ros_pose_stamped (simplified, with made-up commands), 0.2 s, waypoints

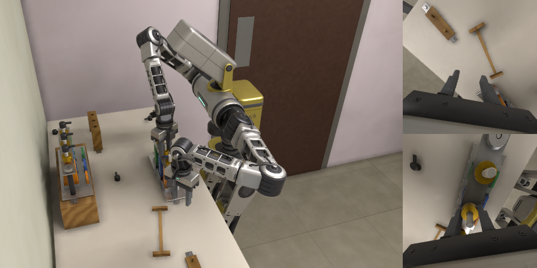R 272 14 989, 0 0 -100, -85 -53 0, 34. L 300 344 1023, 0 1 -100, 60 -80 -1, 47. Base. Camera 600 1325 1983, -29 -78 -56, -95 33 3
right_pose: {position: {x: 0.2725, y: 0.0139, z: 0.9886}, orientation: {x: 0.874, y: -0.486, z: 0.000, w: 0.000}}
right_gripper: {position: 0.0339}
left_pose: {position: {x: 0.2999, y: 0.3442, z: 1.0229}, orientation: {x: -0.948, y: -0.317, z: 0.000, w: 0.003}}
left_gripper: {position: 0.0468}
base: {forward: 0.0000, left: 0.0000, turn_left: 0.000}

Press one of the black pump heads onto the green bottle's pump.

right_pose: {position: {x: 0.2725, y: 0.0139, z: 0.9886}, orientation: {x: 0.870, y: -0.493, z: 0.000, w: 0.000}}
right_gripper: {position: 0.0469}
left_pose: {position: {x: 0.3003, y: 0.3443, z: 1.0231}, orientation: {x: -0.948, y: -0.317, z: 0.000, w: 0.003}}
base: {forward: -0.0001, left: 0.0000, turn_left: 0.000}
